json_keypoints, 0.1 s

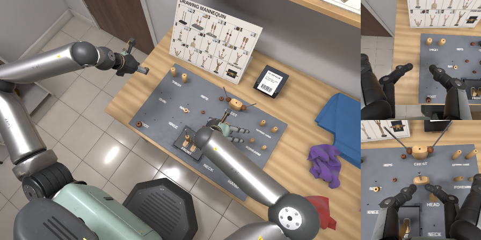R 599 -89 151, 57 2 -82, 4 -100 0, 17, tips 0 -18 145, 23 102 129, 0 16 147, -23 103 129. L 607 325 247, 50 -3 -86, -5 -100 0, 34, tips 0 27 145, 23 -102 129, 0 -25 147, -23 -103 129. Base. Camera 304 -163 1049, 22 25 -94, 55 -83 -9
{"right": {"points": [530.4, -91.5, 248.8, 598.4, -70.5, 150.5, 599.8, -107.1, 150.5], "thumb": [0.0, -18.4, 145.2], "index": [23.0, 102.3, 129.3], "middle": [0.0, 16.0, 146.6], "ring": [-23.0, 102.6, 129.3]}, "left": {"points": [546.4, 328.6, 351.0, 605.7, 298.3, 247.6, 608.2, 352.3, 247.3], "thumb": [0.0, 26.9, 145.1], "index": [23.0, -102.3, 129.4], "middle": [0.0, -24.9, 147.0], "ring": [-23.0, -102.6, 129.3]}, "base": [0.0, 0.0, 0.000]}

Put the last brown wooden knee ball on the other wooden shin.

{"right": {"points": [531.1, -88.2, 246.8, 599.2, -66.9, 148.6, 600.6, -103.6, 148.5], "thumb": [0.0, -18.2, 145.2], "index": [23.0, 102.4, 129.1], "middle": [0.0, 16.0, 147.1], "ring": [-23.0, 102.5, 129.4]}, "left": {"points": [536.4, 340.6, 364.4, 595.7, 313.1, 260.1, 596.3, 367.4, 260.3], "thumb": [0.0, 27.0, 145.1], "index": [23.0, -103.0, 129.5], "middle": [0.0, -25.0, 147.0], "ring": [-23.0, -102.4, 129.6]}, "base": [0.2, 0.0, 0.000]}
